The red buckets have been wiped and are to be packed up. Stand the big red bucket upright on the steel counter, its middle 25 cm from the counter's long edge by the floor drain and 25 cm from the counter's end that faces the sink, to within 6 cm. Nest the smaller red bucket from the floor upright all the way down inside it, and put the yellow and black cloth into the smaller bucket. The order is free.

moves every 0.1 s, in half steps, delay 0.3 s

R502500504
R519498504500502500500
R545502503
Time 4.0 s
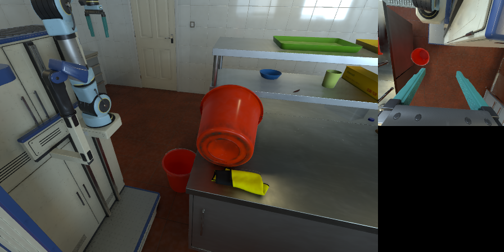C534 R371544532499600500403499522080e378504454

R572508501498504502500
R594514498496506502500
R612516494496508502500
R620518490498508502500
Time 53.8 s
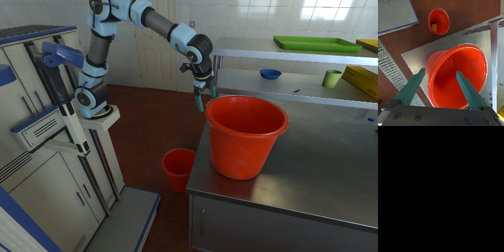C534 R517590429519592535559461571080e428501448

R449506592486502505500
R451514592486504505500
R455524591488504503500
R459534593490502503500
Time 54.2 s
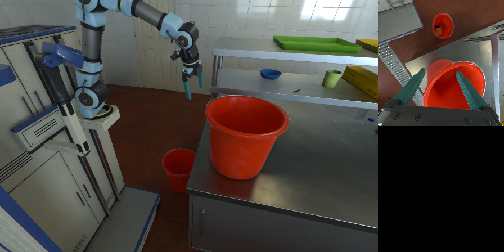C534 R504587449515596525562471573080e413495457

R465542588490502503500
R467550588490504501500
R471558585492504501500
R474564581494502503500
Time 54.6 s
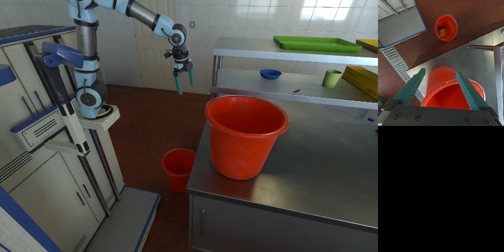C534 R494593469514598516564479574080e405493462

R476568577
R478572575498500500500
R479574573
R481580570498502500500
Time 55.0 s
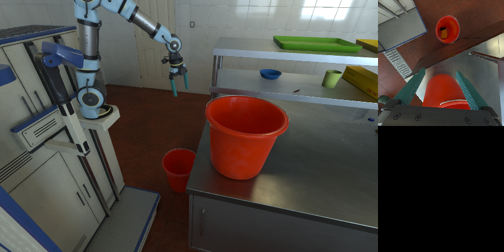C534 R486606487513599510566484573080e408494467

R481582566
R483584564
R484586560502500500500
R484588556
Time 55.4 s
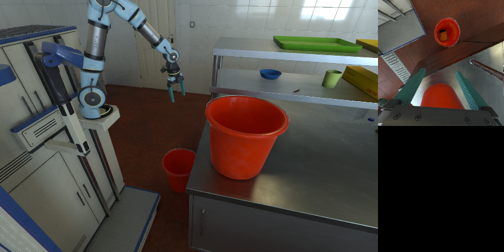C534 R481623503513599508567485573080e417498476

R483592554504498500500
R485594550
R485596546504500498500
R484598542504500498500
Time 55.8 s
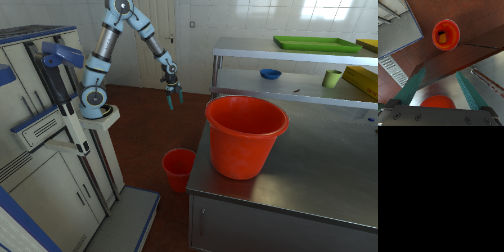C534 R477643515513599508567485573080e427506490

R486598538504498498500
R485600534504498498500
R483602528504498500500
R484602522506498497500
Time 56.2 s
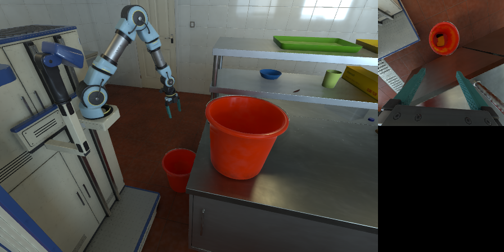C534 R473664525514598510566483573080e437519505

R484602518506498497500e563580506
R482604516506498497500e559588506
R481606514506498497500
R481604508506498495500
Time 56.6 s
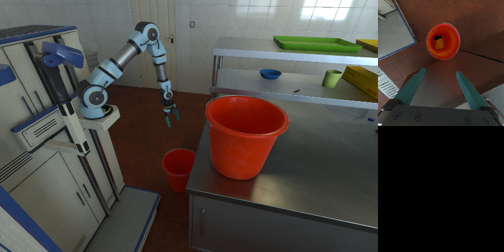C534 R469687531515598514565479573080e447537516

R481602506506498495500
R478604504506498495500
R478604504508498495500
R476604502508498495500e529618489
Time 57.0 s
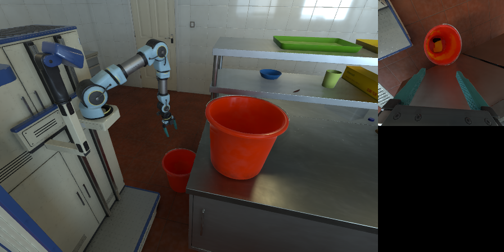C534 R464710533517597518563475573080e455559524

R476602500508498495500
R474598503507500493500
R476590500507500493500
R478570500506500495500
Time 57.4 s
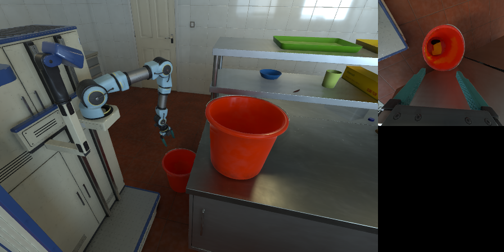C534 R459734534520595523562469572080e459584527

R484550500504500498500
R494526503
R500508502
hold
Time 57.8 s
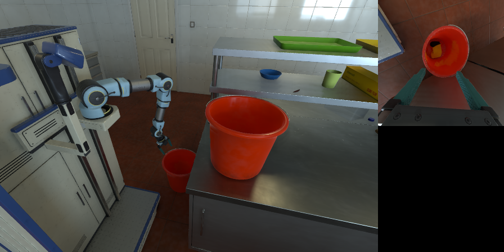C534 R453753534524593528561463570080e458606527

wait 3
R502502500
R504502498
hold
hold
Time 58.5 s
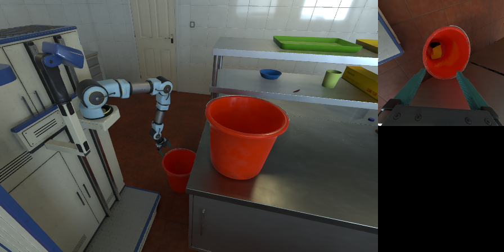C534 R452756534524593529560462570080e458610526

hold
R500504502
R500510502e511514487
R502520502e511524487
R502530502e512534485
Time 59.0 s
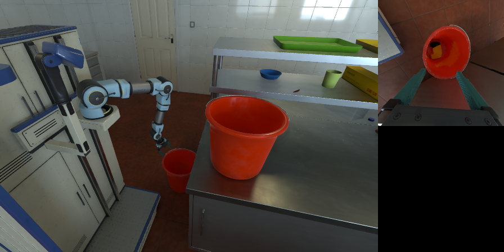C534 R452756534524593529560462570080e458610526

R502540502e514542482
R500550502e514552480
R500550502e514552480
R502542502e514546482
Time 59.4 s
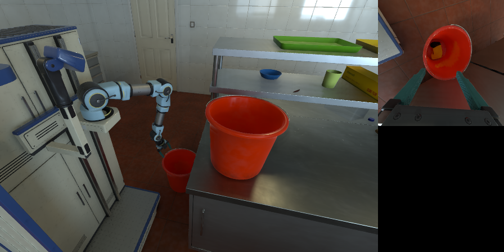C534 R452761534524593529560462570080e457614526

R502542500e514546482
R502540500e514542482
R502536502e514538482
R500536502e514538484
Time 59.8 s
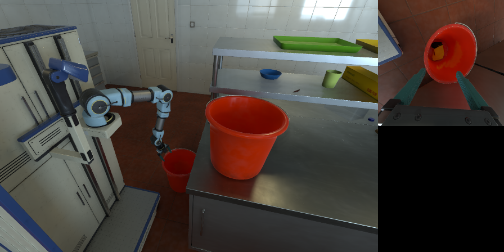C534 R452771534524593529560462570080e457625526

R500540502e514542484
R502540502e514544484
R502544500e514546484
R500544500e512546485
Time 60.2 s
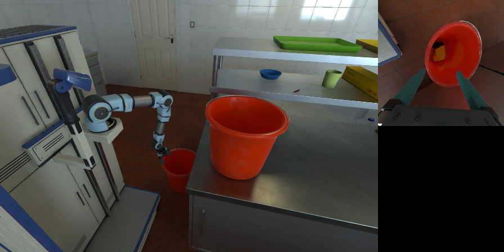C534 R452780534524593529560462570080e457634526

R500542502e512544485
R500540502e512542485
R502538500e514540484
R502540500e514542484
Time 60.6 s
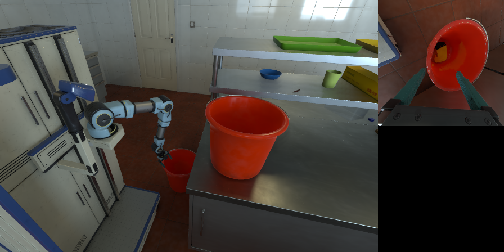C534 R452790534524593529560462570080e457643526

R500544502e512546485
R500540502e512542485
R500536500e513538487
R502530500e515532486
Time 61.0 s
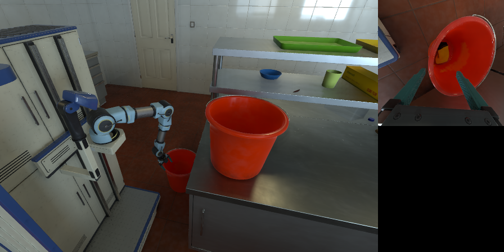C534 R453799534524593529560462570080e458652526

R502520502e513522487
Re513508487
hold
hold
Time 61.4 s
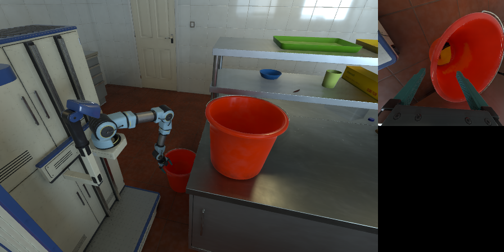C534 R452807534524593529560462570080e458661526

hold
hold
R498524500
R498548502
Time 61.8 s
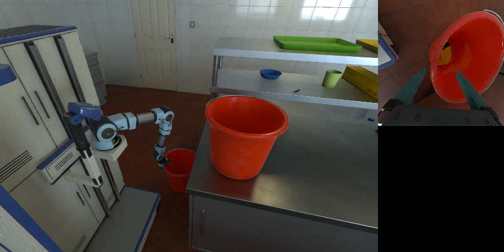C534 R453807534524593529560462570080e458661526

R498562502
R500566504500500500496
R503560506
R505548508500500500496
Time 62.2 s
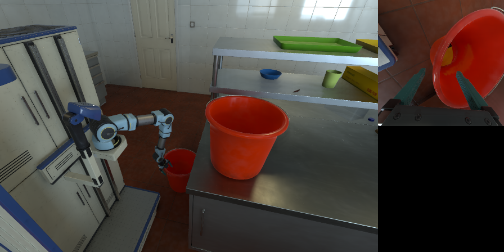C534 R452814534524593529560462570080e457666525

R507538509
R507532509
R505518508
R502506504
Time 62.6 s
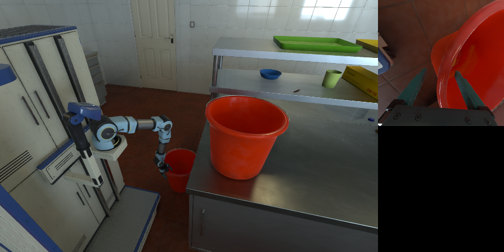C534 R453827535524593529560462570072e454679523

hold
R502500500500500498460
R502500500500500498460
R500500500500500500460
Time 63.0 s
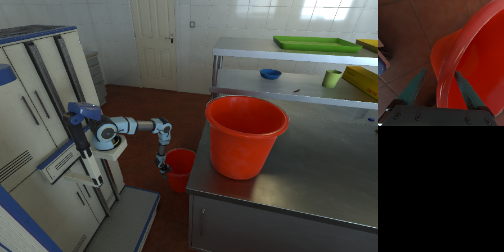C534 R453830536524593529561462570072e453683522

R500500502500500500460
R502500502498500500460
R502500502498500500460
hold
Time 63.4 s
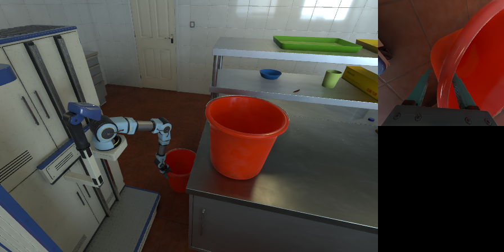C534 R453830536525592529560462570045e453683522

hold
R498502498
hold
hold
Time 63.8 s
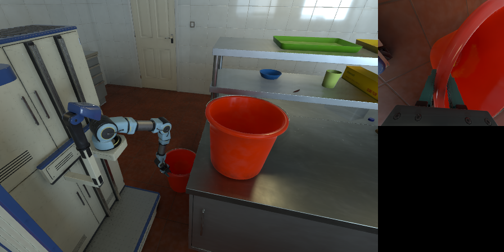C534 R454830536525592529560462570023e453682522

R498500498e507500491
R498492498e509490491
R500480500e511480487
R502468502e513468487
R502458502e513460489
R505444506506500495500e517450488
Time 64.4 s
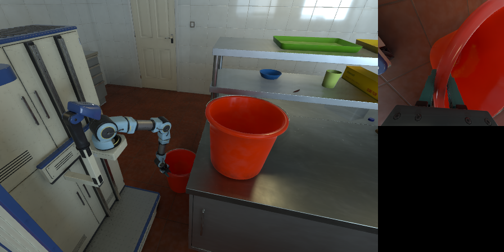C534 R453829536524593528561463571023e452681523

R506444503e518454484
R504454502507500493500e514462484
R502462502e512468485
R502462504507500493500e512468483
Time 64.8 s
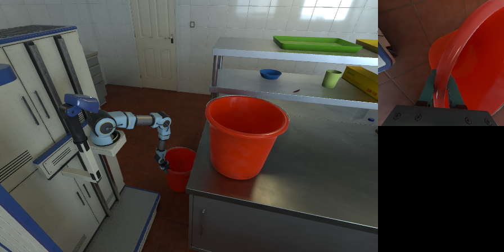C534 R453819536522594527561465571023e453672524

R502460502e512464483
R502456502507500493500e514460484
R504462504e514464484
R504468504505500493500e512470483
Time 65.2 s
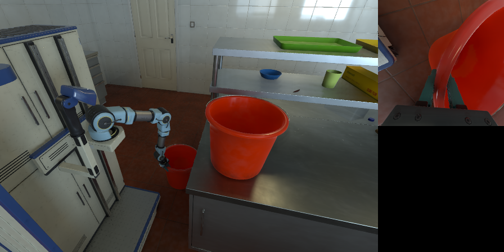C534 R453810536523593528561463570023e453664524

R502464500e512464485
R502462502e514464482
R504460504e516464480
R502462502505500493500e514464482
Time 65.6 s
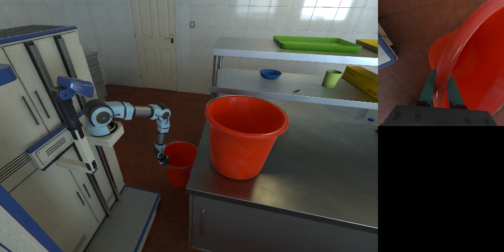C534 R453803536524593528561463570023e453656524

R502464504e514464484
R502468502e514470482
R502466502e516466482
R504466502e514468482
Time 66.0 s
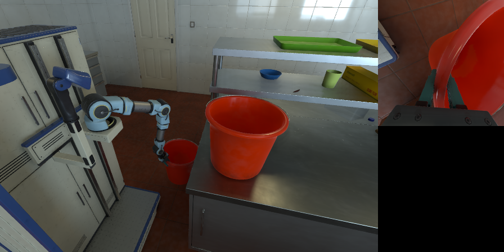C534 R453795536524593529561463570023e453648524

R504466502507500493500e514466482
R504468502e514470480
R502464502e514464482
R502462502e514462484
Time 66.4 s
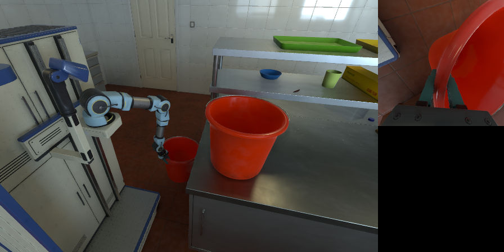C534 R453787536524593529561462570023e452641524

R502468502e514468482
R504480502e512478479
R504490502e510492479
Re512500481
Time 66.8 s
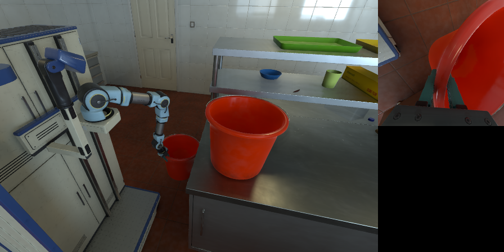C534 R453780536524592530561462570023e452633524

hold
hold
hold
hold
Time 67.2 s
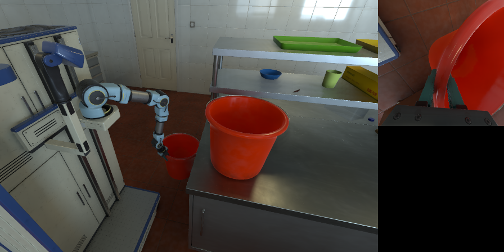C534 R453779536524592530561462570023e452631523

hold
hold
hold
R505472514505496493500
R508444523505490493500
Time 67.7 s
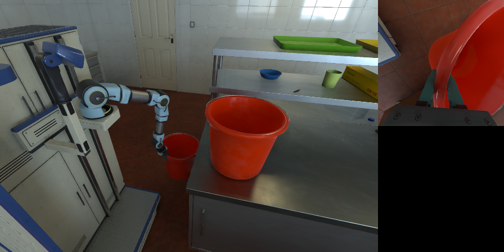C534 R453779536524592529561462570023e452631523

R514418535507486493500
R516406535507486493500
R518398540505488493500
R518396540505490493500
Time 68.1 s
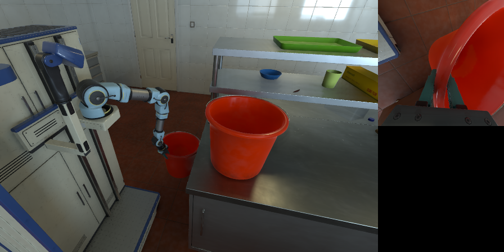C534 R454773538523592530558462572023e453625525

R520394540507492493500
R522394536507494493500
R522396534507496493500
R522396534507496493500
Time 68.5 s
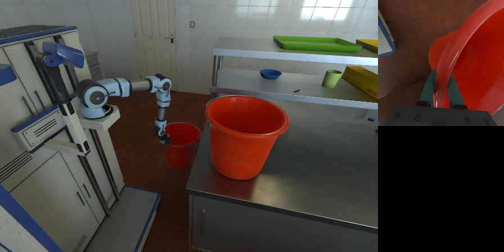C534 R456752546521592533550461577023e456604530

R522394534508496495500e506394477
R521394530e499392474
R521394530e498394466
R523394528e498396458
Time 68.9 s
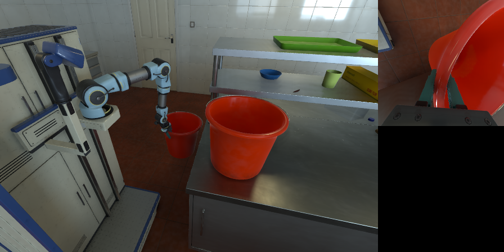C534 R460728553520592534546460579023e455581530

R521392526e495396452
R518392522e491398449
R516392520507502493500e484398443
R516390518e479400438
